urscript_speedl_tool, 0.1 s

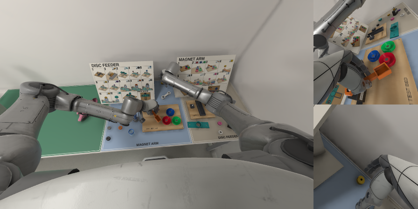R 61 644 649, 0 100 0, -25 0 97, 89, tips 10 -2 134, 25 103 136, 7 104 135, -11 44 71. L -22 629 339, 4 100 6, -80 7 -59, 9, tips 17 -38 134, 25 -64 135, 7 -63 135, -11 -47 60. Base. Head -5 57. Camera 694, 0 84 54, 100 0 0

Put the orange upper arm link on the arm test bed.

speedl(in_tool([0.000, 0.000, 0.000, 0.00, 0.00, 0.00]), a=5) # right
rq_move(36) # right
set_thumb([0.000, 0.000, 0.000]) # right
set_index([0.000, 0.000, 0.000]) # right
set_middle([0.000, 0.000, 0.000]) # right
set_ring([0.000, 0.000, 0.000]) # right
speedl(in_tool([0.000, 0.003, -0.014, 0.02, 0.11, -0.01]), a=5) # left
rq_move(255) # left
set_thumb([0.000, 0.000, 0.000]) # left
set_index([0.000, 0.000, 0.000]) # left
set_middle([0.000, 0.000, 0.000]) # left
set_ring([0.000, 0.000, 0.000]) # left
set_base([0.000, 0.000, 0.00])
set_head([0.00, 0.00])
